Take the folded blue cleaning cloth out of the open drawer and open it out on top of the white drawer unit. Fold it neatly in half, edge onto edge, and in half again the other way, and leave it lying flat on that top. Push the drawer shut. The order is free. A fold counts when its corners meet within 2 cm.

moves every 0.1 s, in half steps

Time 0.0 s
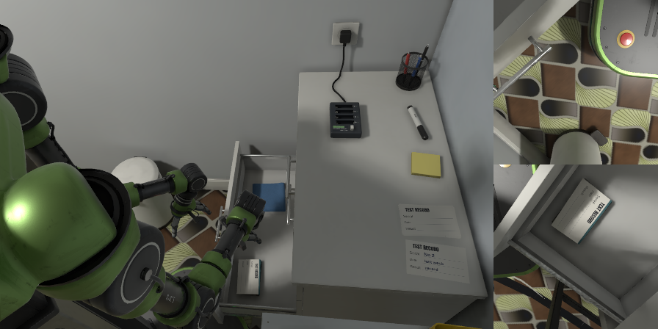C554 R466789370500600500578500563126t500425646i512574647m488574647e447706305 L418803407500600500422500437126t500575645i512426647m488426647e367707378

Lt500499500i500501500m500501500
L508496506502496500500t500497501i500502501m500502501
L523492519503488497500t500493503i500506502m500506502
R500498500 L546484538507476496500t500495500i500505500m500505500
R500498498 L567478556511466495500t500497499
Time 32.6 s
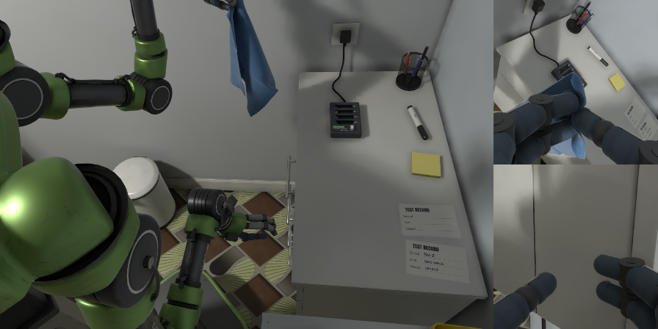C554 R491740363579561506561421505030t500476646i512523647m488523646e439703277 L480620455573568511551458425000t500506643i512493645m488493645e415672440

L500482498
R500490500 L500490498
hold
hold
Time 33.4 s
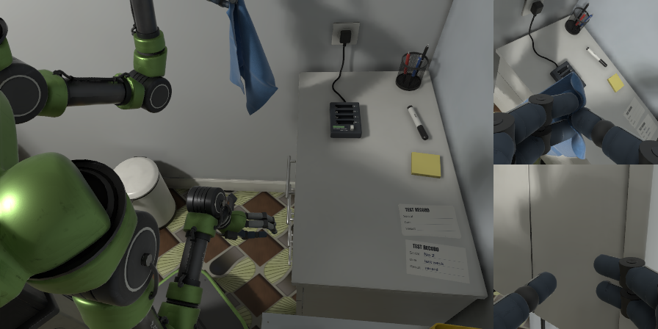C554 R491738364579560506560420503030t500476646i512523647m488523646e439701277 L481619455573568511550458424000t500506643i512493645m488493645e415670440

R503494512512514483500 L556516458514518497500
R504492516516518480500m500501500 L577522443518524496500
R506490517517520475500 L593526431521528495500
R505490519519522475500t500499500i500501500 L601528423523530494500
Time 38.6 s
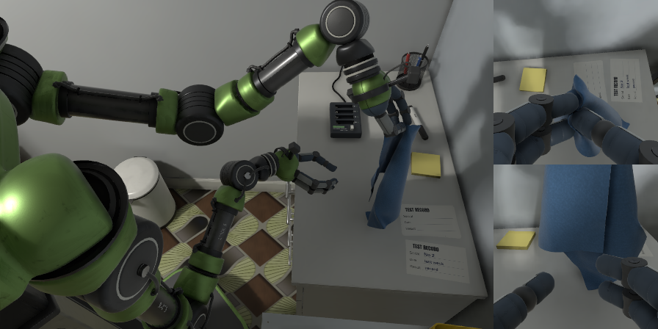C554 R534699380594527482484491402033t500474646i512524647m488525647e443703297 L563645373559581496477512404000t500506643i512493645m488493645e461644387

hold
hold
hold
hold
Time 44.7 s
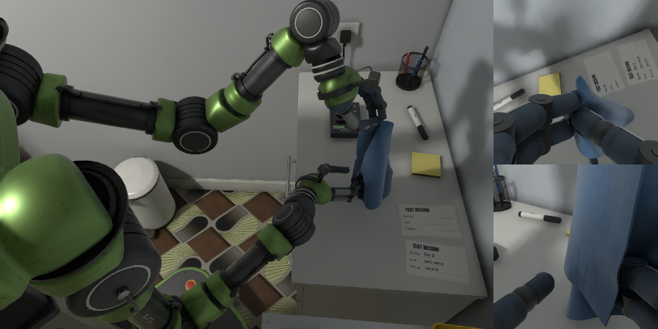C554 R548706383586528544548491412033t500474646i512524647m488525647e439703293 L552646379567574496459531414000t500506643i512493645m488493645e456654390

hold
hold
hold
hold
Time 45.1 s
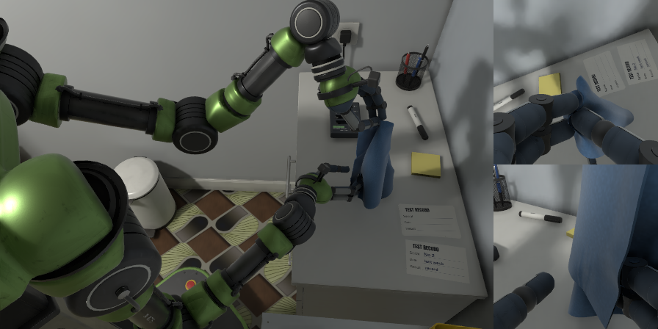C554 R548706384586528544548491412033t500474646i512524647m488525647e439703293 L552646379567574496459531414000t500506643i512493645m488493645e456654390

hold
hold
hold
hold
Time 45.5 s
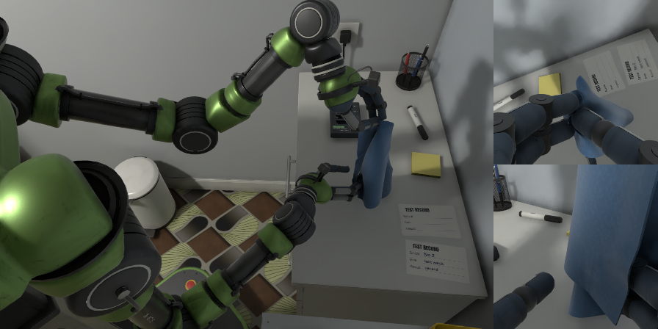C554 R548706384586528544548491412033t500474646i512524647m488525647e439703293 L552646379567574496459531414000t500506643i512493645m488493645e456654390

hold
hold
hold
hold
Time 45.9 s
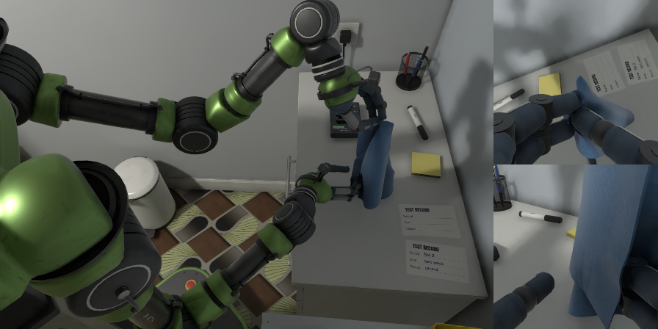C554 R548706384586528544548491412033t500474646i512524647m488525647e439703293 L552646379567574496459531414000t500506643i512493645m488493645e456654390

R498498499t500502500i500498500m500499500
R495496495t500505500i500495500m500495500
R493494489t500506500i500494500
Rt500506500i500494500m500495500
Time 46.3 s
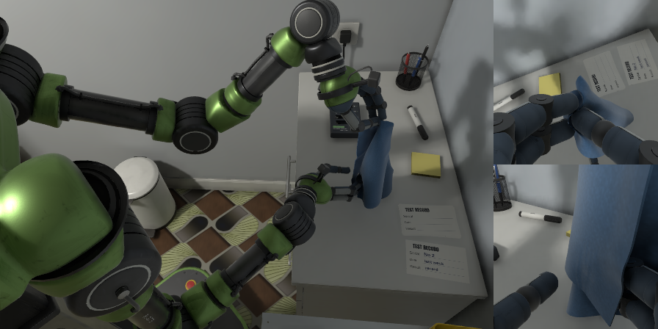C554 R548706383586528544548491412026t500478646i512521647m488522647e439703293 L552646379567574496459531414000t500506643i512493645m488493645e456654390

R494496493t500506500i500494500m500495500
Rt500506500i500494500m500495500
Rt500506500i500494500m500495500
Rt500506500i500494500m500495500
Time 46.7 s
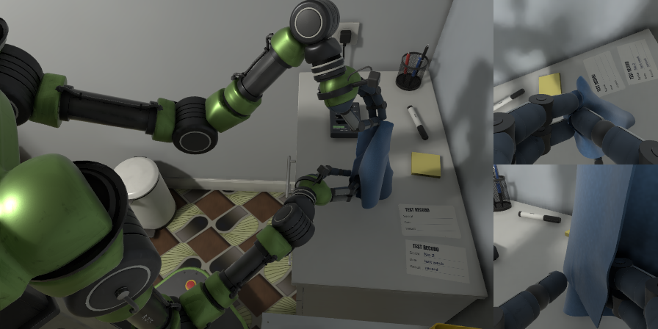C554 R547706382586528544548491412013t500485646i512514647m488516647e438703293 L552646379567574496459531414000t500506643i512493645m488493645e456654390

Rt500506500i500494500m500495500
Rt500506500i500494500m500495500
Rt500506500i500494500m500495500
Rt500506500i500494500m500495500
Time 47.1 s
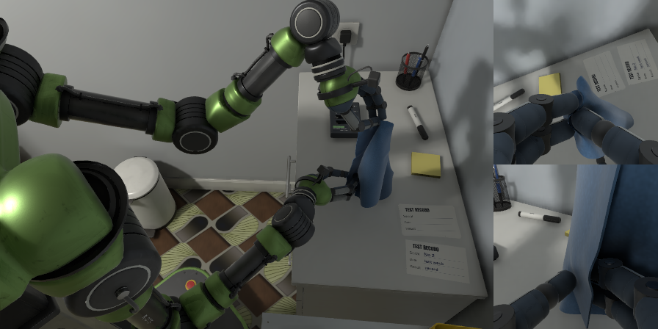C554 R547706382586528544548491412000t500492646i512507647m488511647e438703293 L552646379567574496459531414000t500506643i512493645m488493645e456654390

Rt500506500i500493500m500495500
Ri500494499m500495500
Rt500503499m500494500
Ri500495498m500493499
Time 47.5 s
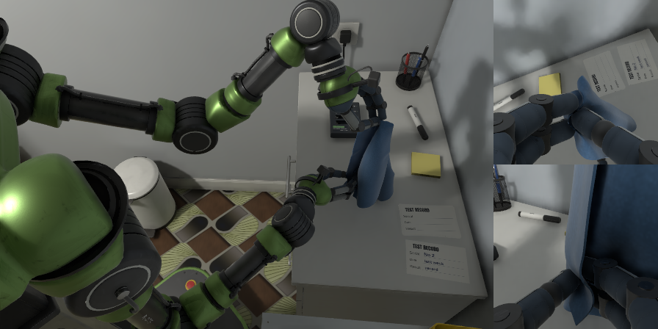C554 R547706382586528544548491412000t500494647i512506649m488507648e438703293 L552646379567574496459531414000t500506643i512493645m488493645e456654390

Rt500506498i500494498m500497499
Rt500510496i500491496m500495497
Rt500514493i500488494m500492495
Rt500516492i500486494m500489495
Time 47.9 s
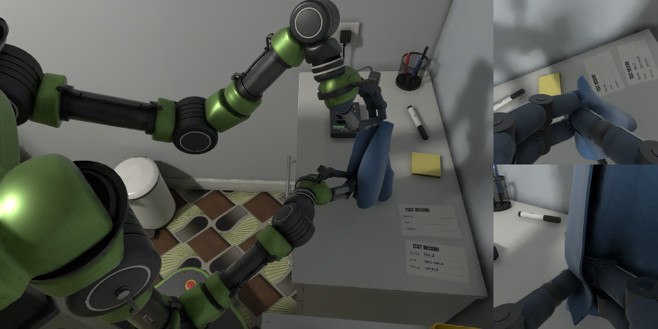C554 R547706382586528544548491412000t500494647i512506649m488507648e438703293 L552646379567574496459531414000t500506643i512493645m488493645e456654390

hold
Ri500486494
hold
hold
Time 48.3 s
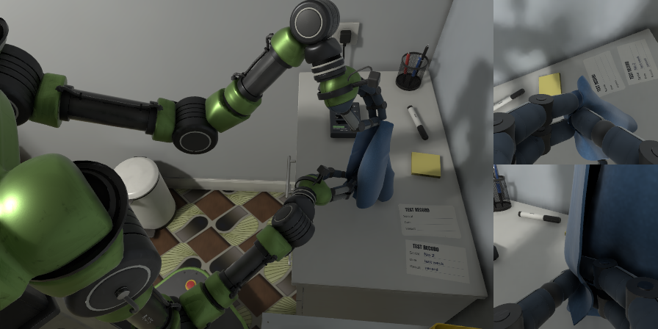C554 R547706382586528544548491412000t500495647i512505649m488507647e438703293 L552646379567574496459531414000t500506643i512493645m488493645e456654390

hold
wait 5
R481488496500506498500 L498496500494494501500
R463476492497514497500 L499496502488486503500
R447462486495522495500 L501494506482476504500
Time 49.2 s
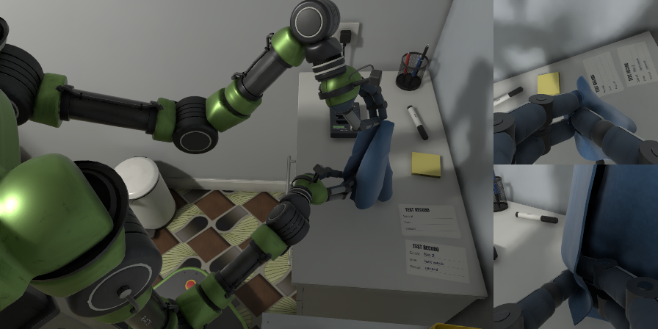C554 R545704381588527540544490411000t500495647i512505649m488507647e437702291 L553646379566575496463528411000t500506643i512493645m488493645e456654390

R440450479494526491500 L500494508479470507500
R441442469491530490500 L502492508475466508500
R449434457488532491500 L502492508473464508500
R462428443484534492500 L504492507473462508500
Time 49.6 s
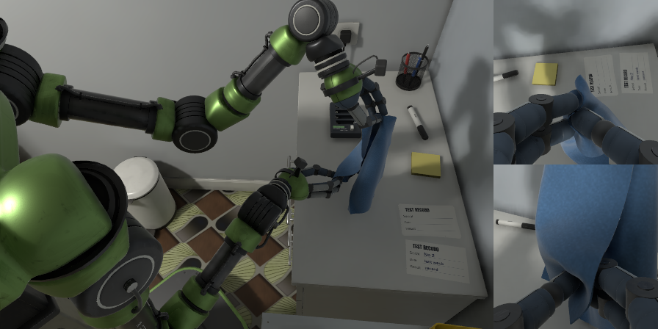C554 R536695376594525524529483406000t500495647i512505649m488507647e433701285 L553645380563577498479514403000t500506643i512493645m488493645e455654391

R475428430482536492500 L504494507473462506500
R487426421479536491500 L504494507473462506500
R497426418475536491500 L502494508471464507500
R508424422473534492500 L502492508471464509500
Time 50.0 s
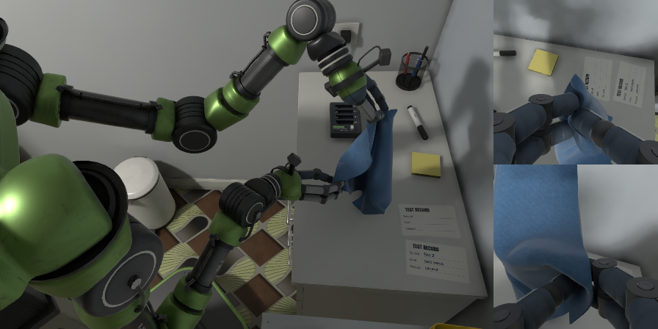C554 R534684363597522503509471405000t500495647i512505649m488507648e432701283 L554645381560580499500498400000t500506643i512493645m488493645e455655392

R517424426472532494500 L504492507473464508500
R529424430470528495500 L504494509473462508500
R536424434468526495500 L504494509473462506500
R544424436468524495500 L506496509473462506500
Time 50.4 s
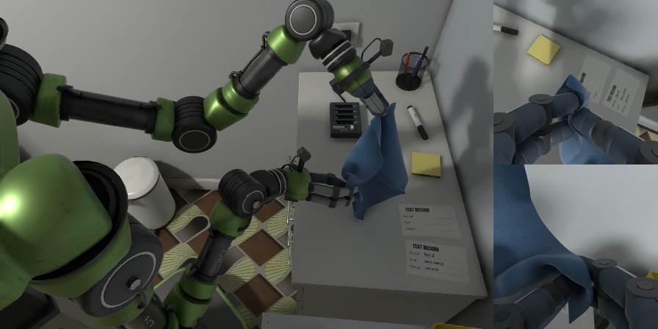C554 R539672351597518485494455411000t500495647i512505649m488507648e437702289 L555644383557582499521484404000t500506643i512493645m488493645e454656392

R550426441468522495500 L511496510473464506500
R555430446470518495500 L517498510473464508500
R560434449472516494500 L526500512473464508500
R565442454474512496500 L536504514473462506500
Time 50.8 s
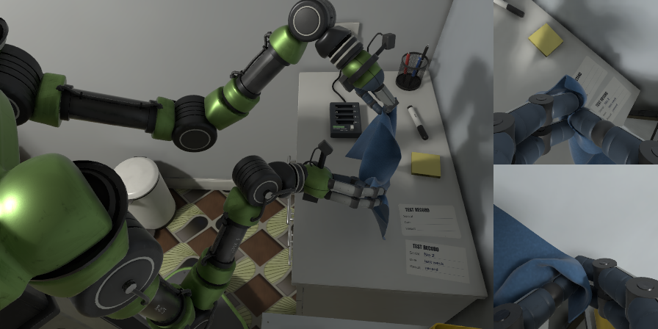C554 R549661342595512472484442420000t500495647i512505649m488507648e446703299 L559644385553585497541471413000t500506643i512493645m488493645e454656392

R570450459477510497500 L547508516475464506500
R574458466479506497500 L556514518477468506500
R575464470483504496500 L564516518481472505500
R576472476485500497500 L566520519484476504500
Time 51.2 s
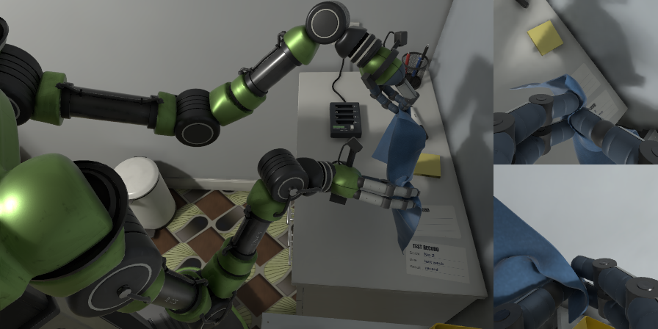C554 R561654337594506468480433428000t500495647i512505649m488506648e456701306 L569647387550586495557463426000t500506643i512493645m488493645e457651393

R575476478489498496500 L566520517486478501500
R566482482491496498500 L557518515490482500500
R553484488493496497500 L546514512492486500500
R533488492 L529506508
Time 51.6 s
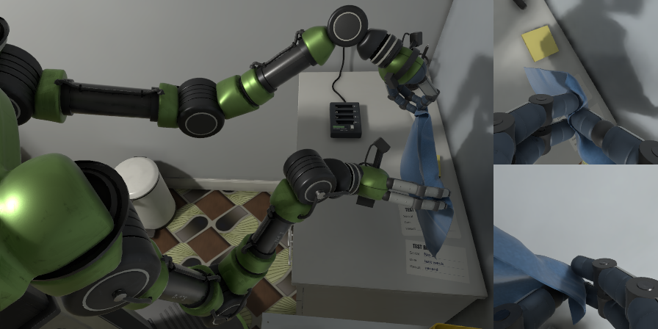C554 R572651334595504469481430431000t500495647i512505649m488506648e464699309 L578650390550587495564459435000t500506643i512493645m488493645e460644393

hold
hold
hold
hold
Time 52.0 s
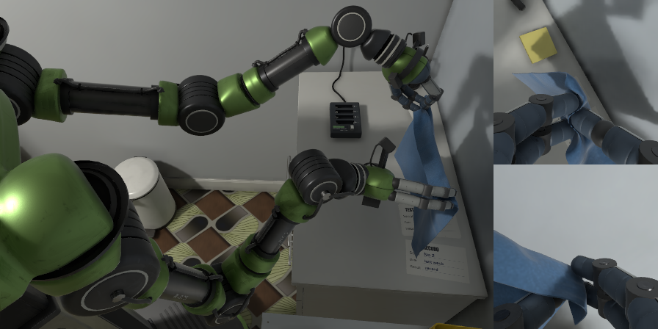C554 R574651334595504470481430432000t500495647i512505649m488506648e465699309 L579650390550586495564459435000t500506643i512493645m488493645e461642393

hold
hold
hold
hold
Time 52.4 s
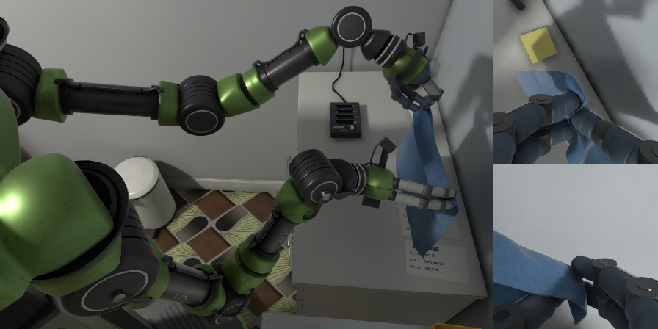C554 R574651334595504470481430432000t500495647i512505649m488506648e466699309 L580650390550586495564459435000t500506643i512493645m488493645e461643393

hold
hold
hold
hold
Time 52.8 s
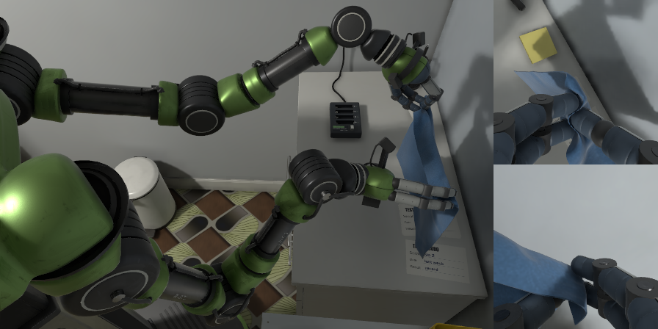C554 R574651334595504470481430432000t500495647i512505649m488506648e465699309 L579650390550586495564459435000t500506643i512493645m488493645e461643393

hold
hold
hold
hold
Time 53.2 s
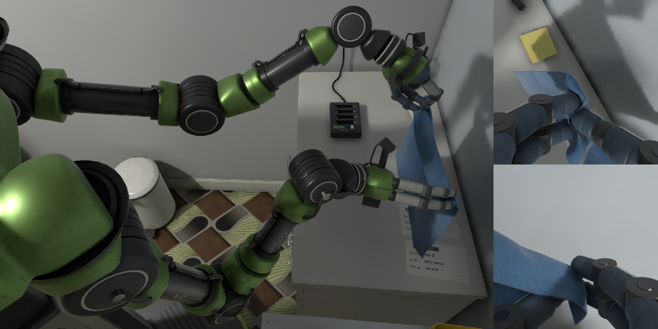C554 R574651334595504470481430432000t500495647i512505649m488506648e465699309 L579650390550586495564459435000t500506643i512493645m488493645e461643393

hold
hold
hold
hold
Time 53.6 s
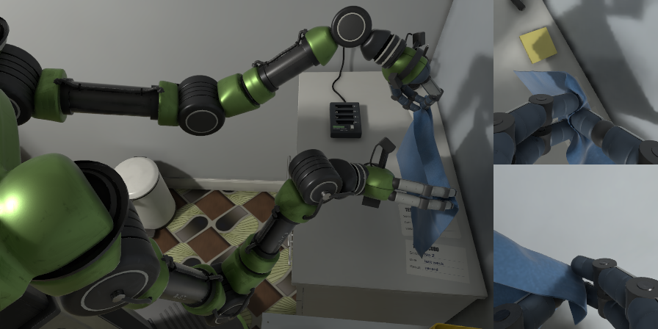C554 R574651334595504470481430432000t500495647i512505649m488506648e465699309 L579650390550586495564459435000t500506643i512493645m488493645e461643393

hold
hold
hold
hold
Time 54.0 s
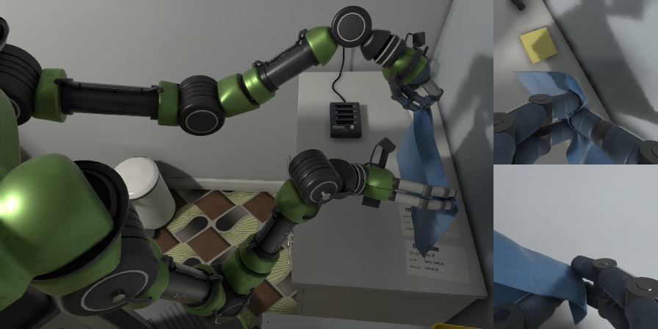C554 R574651334595504470481430432000t500495647i512505649m488506648e465699309 L579650390550586495564459435000t500506643i512493645m488493645e461643393

hold
hold
hold
hold
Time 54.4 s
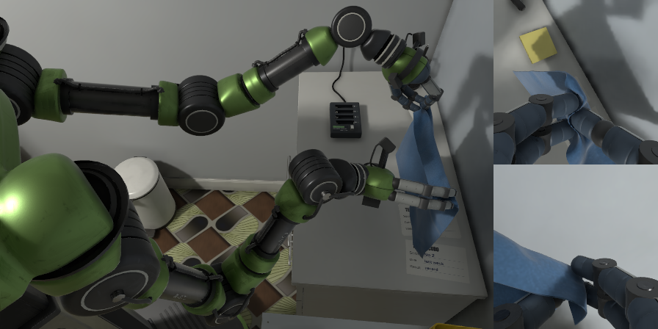C554 R574651334595504470481430432000t500495647i512505649m488506648e465699309 L579650390550586495564459435000t500506643i512493645m488493645e461643393

hold
hold
R493516497497502503500 L493518497499500502500
R491536496495502505500 L493536496501502506500
R488558495494504510500 L490558494502502508500
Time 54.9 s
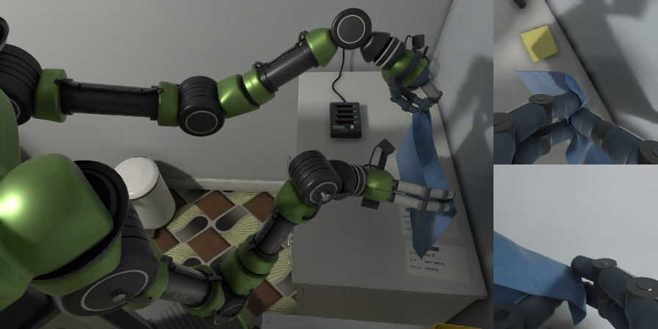C554 R573653333595504469481429433000t500495647i512505649m488506648e464699308 L579653390549587495565460435000t500506643i512493645m488493645e460643393

R488570493494504510500 L490568492502502508500
R482578492493504512500 L488576491502504510500
R473578492493504512500 L484580492502504510500
R460574497495506514500 L472578494503504512500
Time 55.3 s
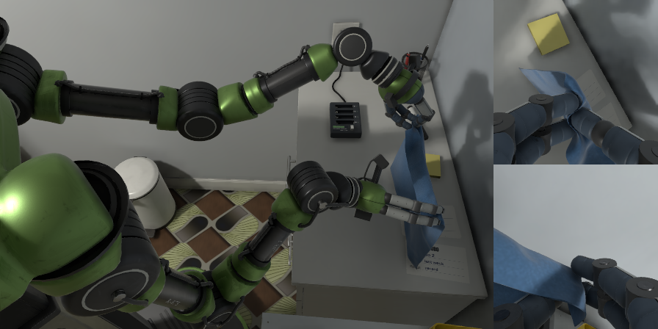C554 R571665332594509467484425436000t500495647i512505649m488506648e458701305 L578664388544589495566464434000t500506643i512493645m488493645e459646392

R447570500497508513500 L460576497503502512500
R435566505499508513500 L447570500503502514500
R430562506499508513500 L437566505503502514500
R426560509499510513500 L430562506503502514500
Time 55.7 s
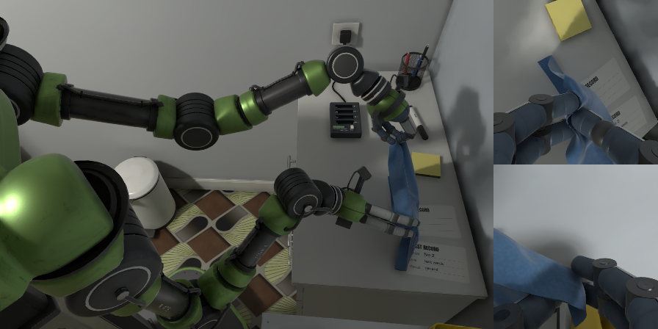C554 R562677332592515463487423437000t500495647i512505649m488506648e450702301 L571676388538592496567470432000t500506643i512493645m488493645e455655392

R426558509499510513500 L426562509503502514500
R424560510499510513500 L426560507503502514500
R426558507499510513500 L428560507504502516500
R426560507501510512500 L428560507504502516500
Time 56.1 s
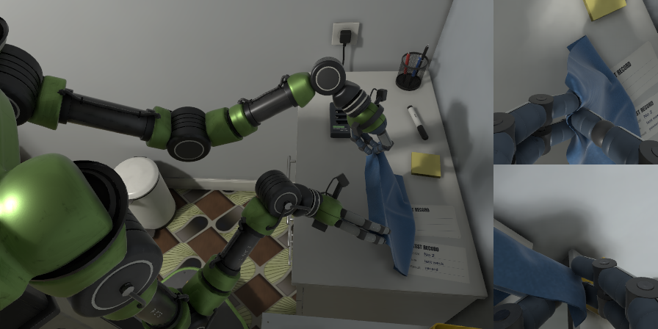C554 R551687334588521458489422438000t500495647i512505649m488506648e443703296 L559687389531595497568476431000t500506643i512493645m488493645e448665392

R426560507501510512500 L426560509504504516500
R426560509501510512500 L426560509502504516500
R424558510499508513500 L426560509502502516500
R424558508499510513500 L428560507502502516500
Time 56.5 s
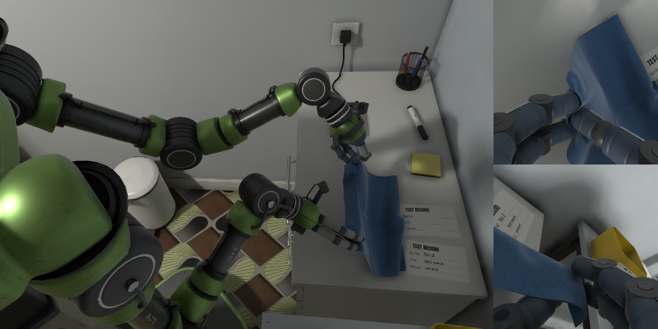C554 R539697335584527453491421439000t500495647i512505649m488506648e438702291 L548697391523597498569483429000t500506643i512493645m488493645e442673392

R426558507499510513500 L428560507503502514500
R428556507501510512500 L430556506503502514500
R430552508501510512500 L432552506503502514500
R434546507503510514500 L436546507502502516500
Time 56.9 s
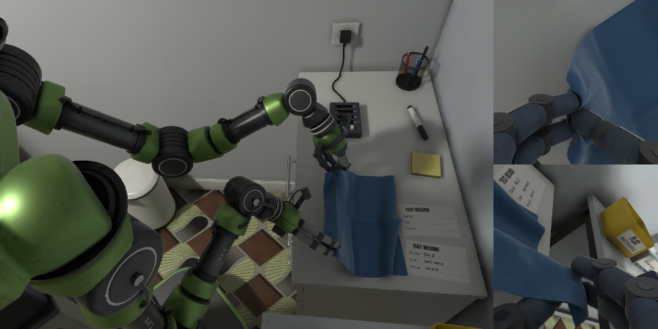C554 R527706336580533449494421439000t500495647i512505649m488506648e436702286 L537706392515599500569489429000t500506643i512493645m488493645e435680391

R440540506505510513500 L442540506501500514500
R444534505507510513500 L446534507501500514500
R448530506509510512500 L450530506501500514500
R450526506509510512500 L452528505501500514500
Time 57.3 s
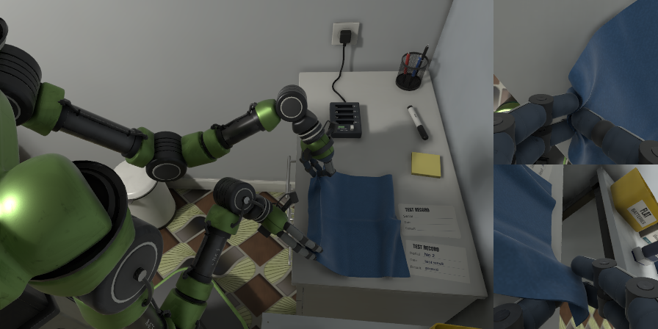C554 R518712337574540446496422437000t500495647i512505649m488506648e436702284 L528713393507600500570495428000t500506643i512493645m488493645e430683391

R452524505509510512500 L454526505501500514500
R456522504507508511500 L456524504501500512500
R460520503507508511500 L462522503502500510500
R470516503 L475522500
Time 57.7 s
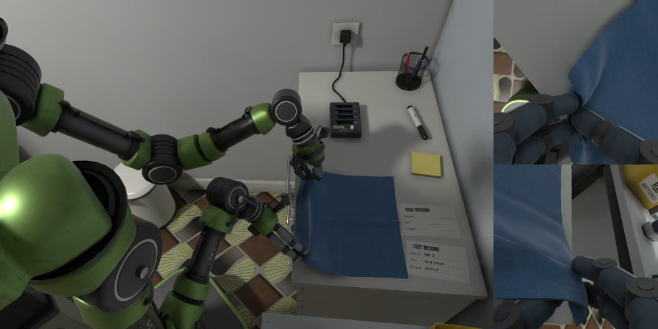C554 R511717338569547444498425434000t500495647i512505649m488506648e436701282 L521717393500600501570501428000t500506643i512493645m488493645e427686391

R479512499 L488524495501500504500
R487510499 L500524492
R491508498 L506524490
R493506497 L508524490
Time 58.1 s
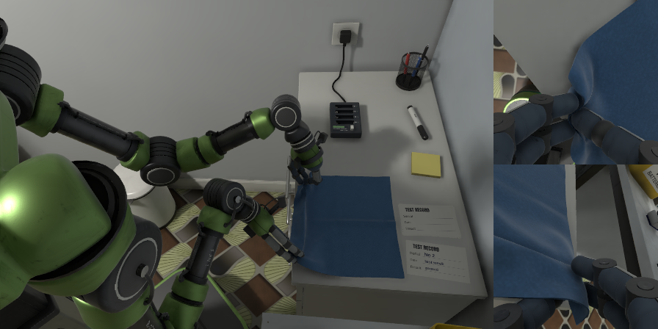C554 R508719338567548444498426433000t500495647i512505649m488506648e436701281 L520721392498600501570502428000t500506643i512493645m488493645e426686390

R493506497 L508526490
R493506497 L508524490
L506522490
R496504499
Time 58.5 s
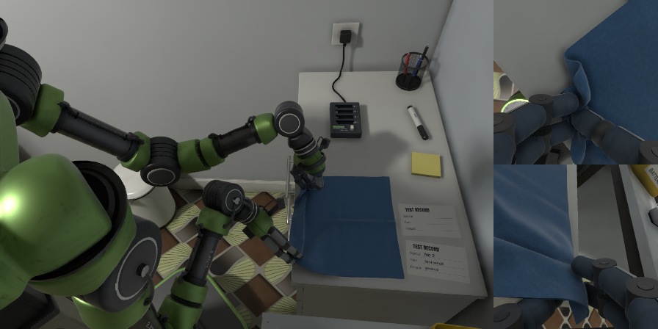C554 R508720337567548444498426433000t500495647i512505649m488506648e436701280 L522725391498600501570502428000t500506643i512493645m488493645e426686390

L501508496
hold
hold
hold
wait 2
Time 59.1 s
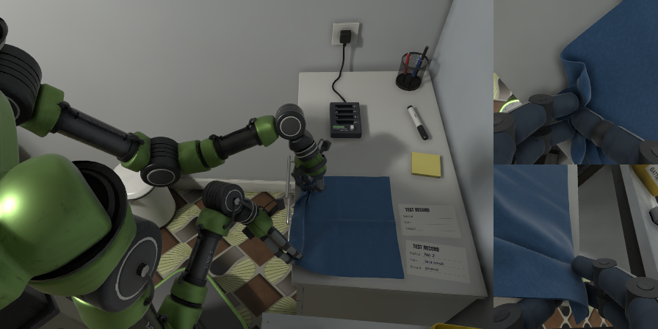C554 R508720337567549444498426433000t500495647i512505649m488506648e436701280 L522726390498600501570502428000t500506643i512493645m488493645e426686390

R498498499
R500498498
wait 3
Ri500487494m500490495 L495500503
Rt500507495i500493495m500495496 L489500507t500498499i500502499m500502499
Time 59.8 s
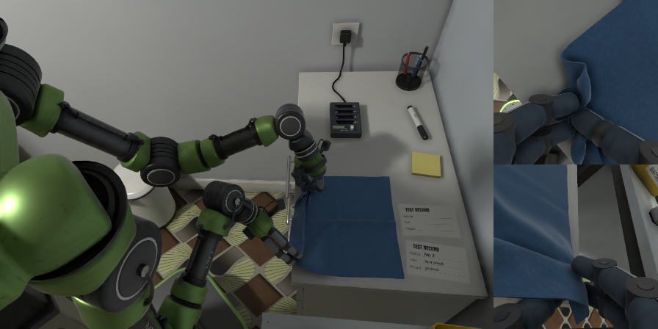C554 R508720337567549444498426433000t500495647i512505649m488507647e436701280 L522726391498600501570502428000t500506643i512493645m488493645e426686390

Rt500494498i500506498m500506498 L486500511t500505502i500497501m500497501
Rt500487498i500514498m500512499 L486500511t500509503i500493502m500493502
Rt500483500i500515499m500514500 L486498511t500513503i500489502m500490502
Rt500488501m500510501 L486498511t500507501i500494501m500494501
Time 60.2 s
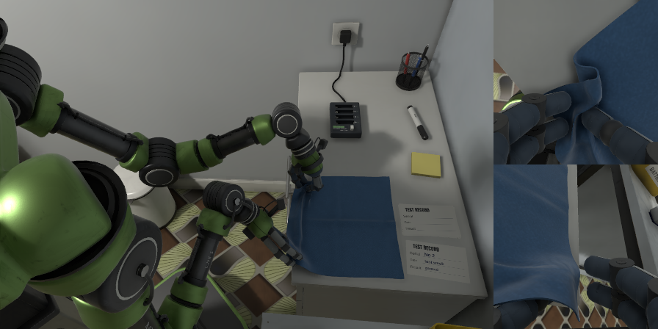C554 R508720337567549444498426433019t500482645i512517646m488518646e436701280 L520726392499600501570502428012t500515646i512486647m488486647e425687390

L486498511t500508500i500492500m500492500
R496498501i500502500m500501500 L487500513t500503500i500497500m500497500
R486498510 L486500511t500507500i500493500m500493500
R476496518 L486498511
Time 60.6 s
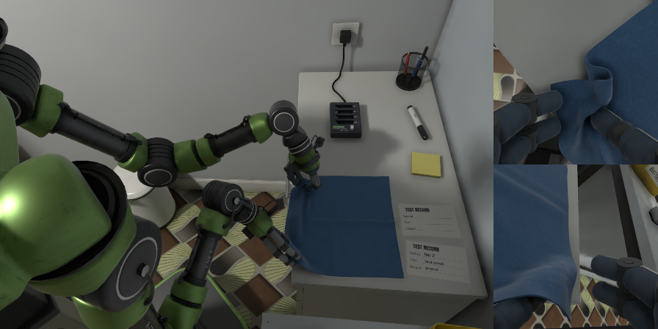C554 R507720338567549444498426433024t500479646i512520646m488520646e436701280 L518727394499600501570502428025t500522646i512480647m488480647e423688391

R465494527500500498500 L486498511
R458490531499498496500 L488496511t500501500
R460476524493494487500 L490486509
R466460512485488481500 L493470506
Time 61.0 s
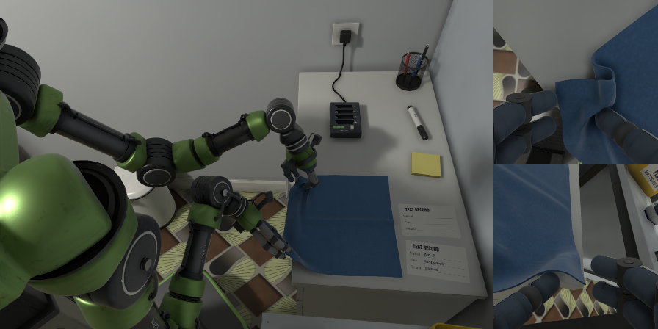C554 R501718342570545444496424435024t500479646i512520646m488520646e438701281 L516726396498600501570502428030t500524646i512477647m488477647e422689391

R475450500481486474500 L496454501
R481446490479484472500 L498444500
R489454488482486476500 L498448499
R491466490485490481500 L498456500
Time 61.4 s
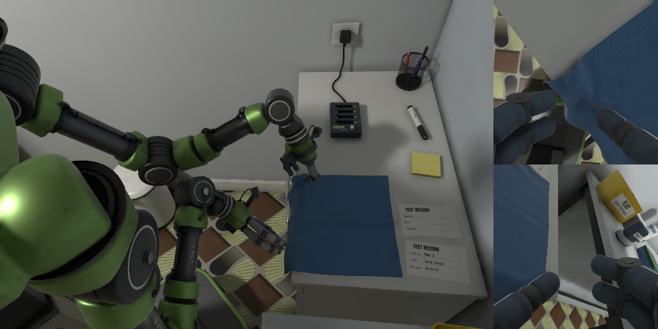C554 R499710341580529447491419442024t500479646i512520646m488520646e440701278 L516718396499600501570502428030t500524646i512477647m488477647e424688392

R494480493
L498486500
hold
hold
R498498500
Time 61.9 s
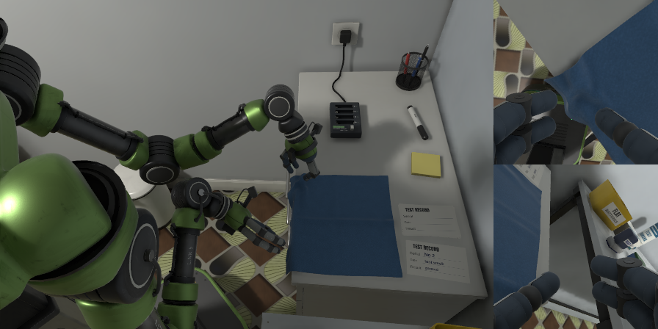C554 R498708341581524447489418444024t500479646i512520646m488520646e441701277 L516715396498600501570502428030t500524646i512477647m488477647e425687392

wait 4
L500498498
hold
hold
hold
R518494498504498501500 L500496498500506498500
R540490495511498504500 L501492494499512496500
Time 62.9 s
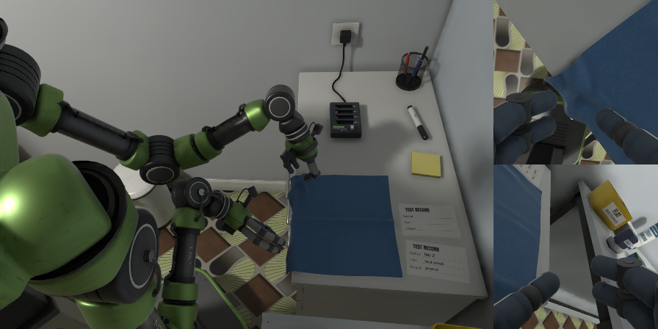C554 R499708341582525448489418444024t500479646i512520646m488520646e440701277 L517715396499600501569502428030t500524646i512477647m488477647e425687392

R573482489518498506500 L502488491501516494500
R600476487525496509500m500501501 L503486487501520494500
R620472486529496510500 L503484485501524494500
R631470488534496513500m500501500 L504484483499526494500
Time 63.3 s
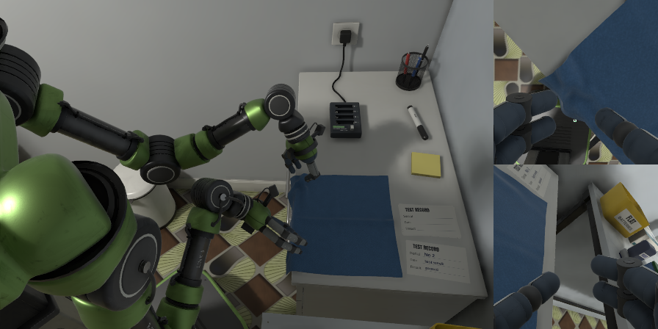C554 R513705339581534452493425435025t500479646i512520646m488521647e436701279 L517713394502600502561500421030t500524646i512477647m488477647e425686392

R632470495539498516500 L504484481499528494500
R626472503541500519500 L503486479501530494500
R616478512542502523500 L503486477501530494500
R603482517541504525500 L502486475501530494500
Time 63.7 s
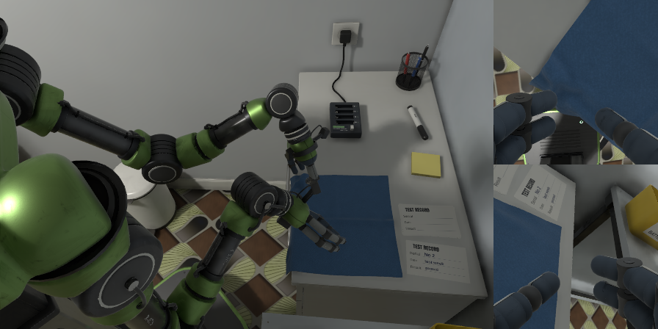C554 R532702339577550460499438422025t500479646i512520646m488521646e439703292 L518711392505600501550498413030t500524646i512477647m488477647e427686391

R589486522539506528500 L501486471501530496500
R580488526540508530500 L501486469501530496500
R575492530538508530500 L500488467501530496500
R571494532538508530500 L500490465501530496500t500499500i500501500m500501500
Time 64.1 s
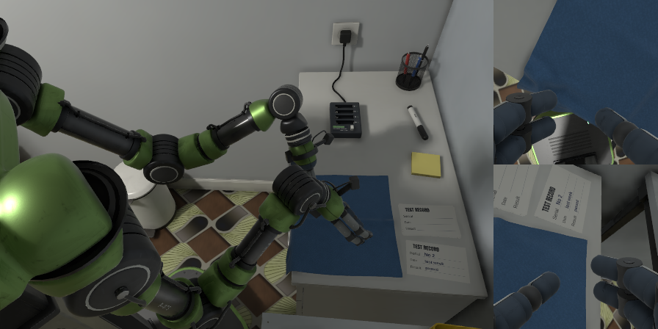C554 R548701344564571472505460409025t500479646i512520646m488521646e453702303 L519709386508600500533498405030t500524646i512477647m488477647e429684390

R566496534536510532500 L499492461501530498500
R560498535535512533500 L498492457502530500500
R556500536533514535500 L498492455502530500500
R550504539529516536500 L497494453502530500500
